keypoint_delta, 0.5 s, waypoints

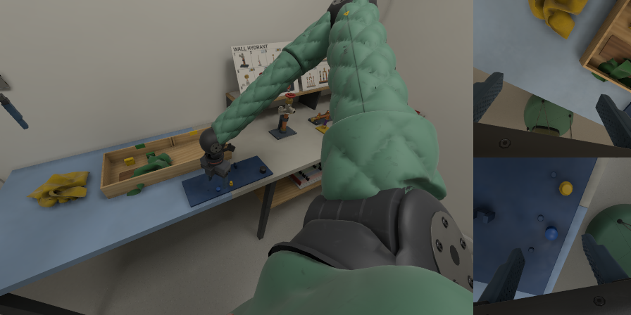R -77 557 481, 1 100 1, 85 0 -53, 68. L -650 263 398, 0 100 0, 74 0 67, 110. Head -42 41. Camera 1409, 0 66 75, 100 -1 0

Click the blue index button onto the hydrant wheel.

R501515500530500481467500520 L501499499499500501499500501
